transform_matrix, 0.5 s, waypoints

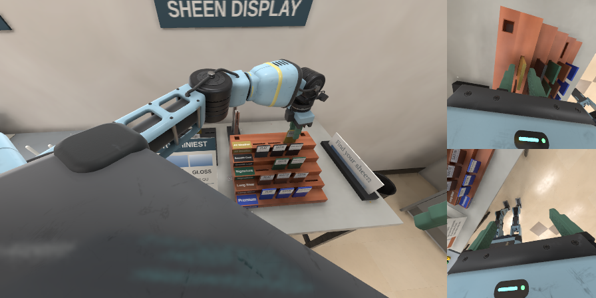R 317 -235 344, 0 0 -100, 1 -100 0, 110. L 622 58 190, 11 -12 -99, -78 -62 -1, 28. Base. Head 33 47. Camera 82 44 589, 57 38 -73, 55 -83 0
right matrix: 1.000 0.009 0.000 0.317 0.009 -1.000 0.004 -0.235 0.000 -0.004 -1.000 0.344; gripper: 0.110
left matrix: 0.610 -0.785 0.109 0.622 -0.775 -0.620 -0.124 0.058 0.165 -0.009 -0.986 0.190; gripper: 0.028
base: 0.000 0.000 0.000
head: 0.585 0.823

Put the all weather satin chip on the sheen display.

right matrix: 1.000 0.009 0.000 0.317 0.009 -1.000 0.004 -0.235 0.001 -0.004 -1.000 0.344
left matrix: 0.611 -0.784 0.105 0.619 -0.776 -0.620 -0.117 0.073 0.157 -0.010 -0.987 0.229
